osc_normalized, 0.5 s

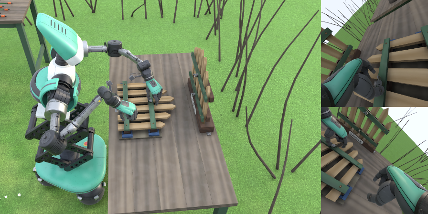R 432 -358 200, 0 -1 -100, 100 0 0, 24, tips 15 19 125, 15 74 126, 6 43 74, -10 41 66, -21 39 60. L 578 -109 75, 0 -1 -100, -58 82 -1, 30, tips 21 -15 124, 15 -77 125, 7 -43 74, -10 -40 66, -21 -39 59. Base. Camera 452 -1496 1405, 9 70 -70, 99 -10 2

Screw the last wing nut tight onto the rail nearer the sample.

[0.000, 0.000, 0.000, 0.000, 0.000, 0.000, 0.50, 0.000, 0.000, 0.000, 0.000, 0.000, 0.000, 0.000, 0.000, 0.000, 0.000, 0.000, 0.000, 0.000, 0.000, 0.000, 0.080, -0.039, 0.002, 0.000, 0.000, 0.000, 0.50, -0.037, -0.017, -0.005, 0.000, 0.000, 0.000, 0.000, 0.000, 0.000, 0.000, 0.000, 0.000, 0.000, 0.000, 0.000, 0.000, 0.000, 0.000]
